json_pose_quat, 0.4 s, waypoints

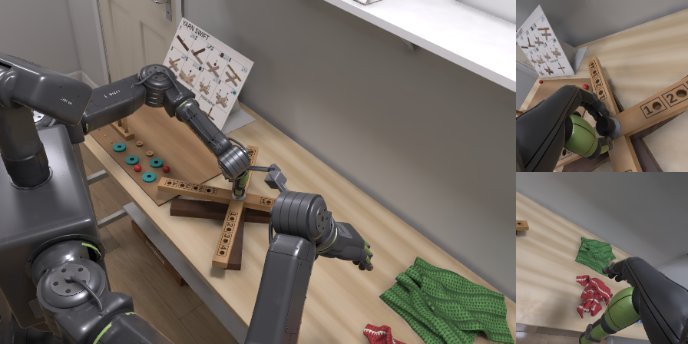R 459 -316 366, 0 0 -100, 100 0 0, 96, tips 15 -12 123, 21 106 124, 4 106 125, -13 107 122, -28 104 102. L 514 140 114, -1 0 -100, -53 -85 0, 29, tips 15 -25 124, 24 -69 125, 6 -69 125, -10 -40 66, -21 -40 59. Base. Camera 74 -659 1023, 39 63 -67, 89 -45 9
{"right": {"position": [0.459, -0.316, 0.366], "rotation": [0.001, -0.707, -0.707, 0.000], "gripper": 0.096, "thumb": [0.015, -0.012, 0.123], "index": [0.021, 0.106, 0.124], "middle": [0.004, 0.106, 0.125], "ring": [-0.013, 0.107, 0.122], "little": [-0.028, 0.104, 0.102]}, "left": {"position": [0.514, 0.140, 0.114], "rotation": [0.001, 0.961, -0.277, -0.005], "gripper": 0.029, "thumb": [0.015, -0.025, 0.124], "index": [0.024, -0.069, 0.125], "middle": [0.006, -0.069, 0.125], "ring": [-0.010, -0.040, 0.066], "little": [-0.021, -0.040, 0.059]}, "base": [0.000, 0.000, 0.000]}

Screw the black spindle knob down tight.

{"right": {"rotation": [0.001, -0.707, -0.707, 0.001]}, "left": {"position": [0.514, 0.141, 0.113], "rotation": [-0.002, 0.934, -0.358, -0.006], "gripper": 0.010, "thumb": [0.018, -0.056, 0.113], "index": [0.022, -0.052, 0.120], "middle": [0.006, -0.053, 0.119], "ring": [-0.010, -0.040, 0.061], "little": [-0.020, -0.040, 0.056]}}
